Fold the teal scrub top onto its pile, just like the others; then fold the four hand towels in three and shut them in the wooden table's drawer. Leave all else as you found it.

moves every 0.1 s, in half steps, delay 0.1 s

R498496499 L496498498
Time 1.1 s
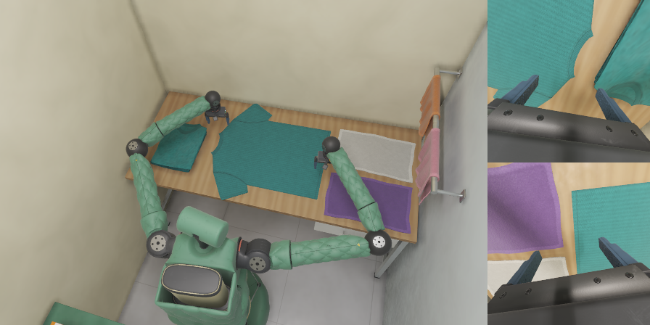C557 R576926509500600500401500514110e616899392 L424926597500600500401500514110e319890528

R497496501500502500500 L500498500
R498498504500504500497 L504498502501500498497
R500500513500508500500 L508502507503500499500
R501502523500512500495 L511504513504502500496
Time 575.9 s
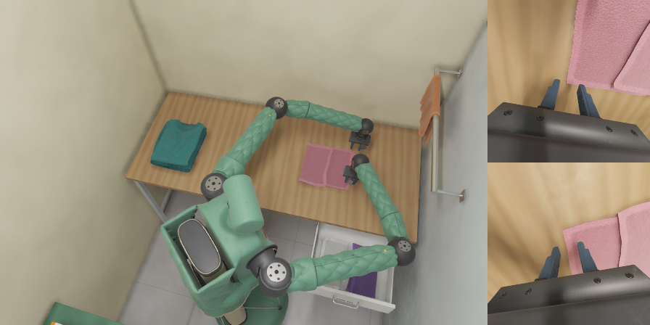C557 R609957502491600502404491527034e631883376 L625957558491600502404491527034e508861564

R494532499501496498500 L487532500501498498500
R496534500500496500500e493522517 L489534499501496498500e516530488
R496536498 L493534496e521528486
R498532499 L497528496
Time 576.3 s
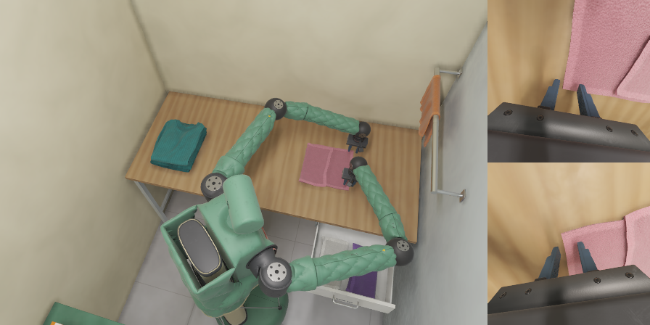C557 R609965502491600502403491525034e630886377 L623965558492600502403492525034e508864564

R499526497 L499522497
R499514497 L499516497
R499506497
L499500497
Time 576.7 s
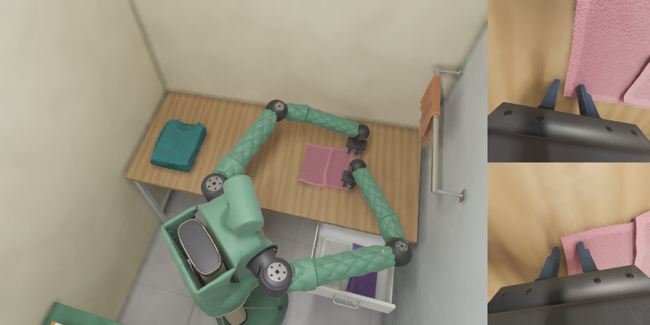C557 R609968502491600502403491525034e630889377 L623968558492600502404492525034e508866564

hold
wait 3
R496498498500500500496 L496496498500500500496
R494498499500500500491 L494496499500500500491
L493498501
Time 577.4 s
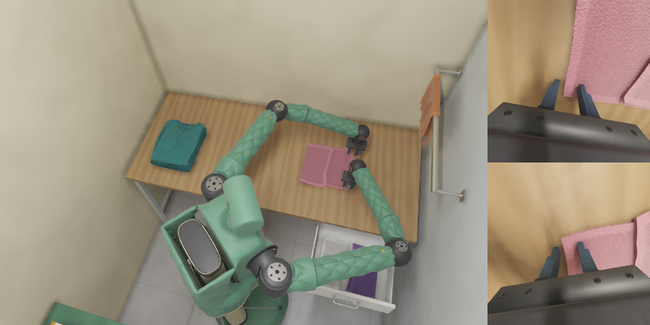C557 R608968502491600502403491525025e630889378 L623968558492600502404492525034e508866564

R494498499500500500494 L494498499500500500489
R494498499 L494498499
R494498499500500500495 L494498499500500500494
L494498499
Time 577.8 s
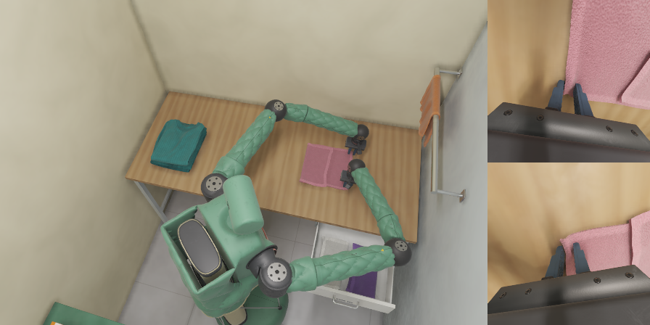C557 R607968503491600502403491525014e630890378 L622968559492600502404492525014e507866565

R494498499501500498496 L495498497500500500496
R494498499 L495498497
R494500499500500500497 L494500499500500500497
R494500499
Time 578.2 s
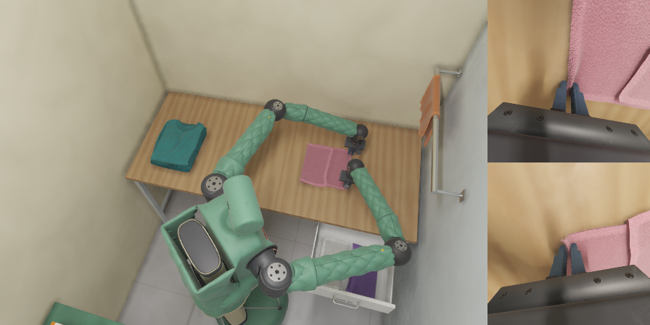C557 R606968503492600502403491525005e630890378 L621968559492600502404492525005e506866565

L494500499
R494500499 L493500501
R494500499 L493500501
hold
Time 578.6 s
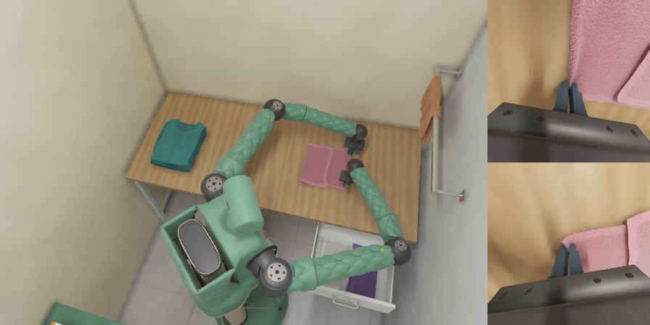C557 R605968503492600502403491525005e629890379 L620968559492600502404492525005e505866566

hold
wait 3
R496492498 L496492500
R496482498 L496482500
R491464500499500497500 L491464500501500498500
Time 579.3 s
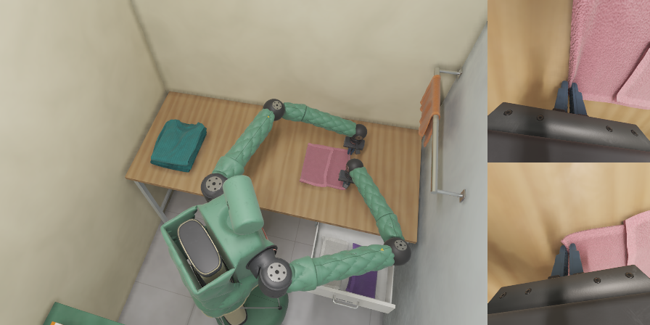C557 R605967503492600502403491525005e630889379 L619967559492600502404491525005e504866566

R487448500 L487446500500500496500e494482503
R476434503498500495500 L477434504498500495500
R467432507498500492500e497464526 L467430507498500492500
R453438511499500490500e493464542 L453438511499500490500
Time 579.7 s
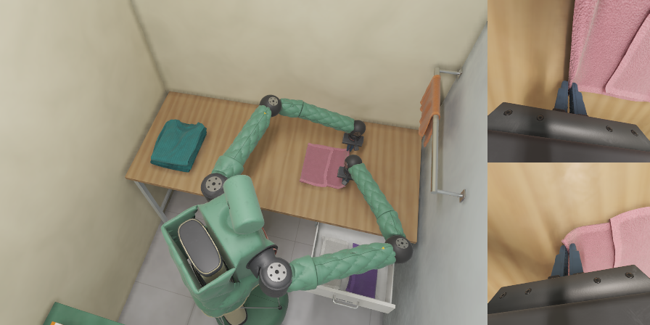C557 R601956504495600501403495525005e630882381 L616956560495600501403495525005e496858570

R442444514497502489500 L444442515497500489500
R434452516495502488500 L436452517495502488500
R430458519494500485500 L430458519494502485500
R423472520495500484500 L426472519495500484500e410500531
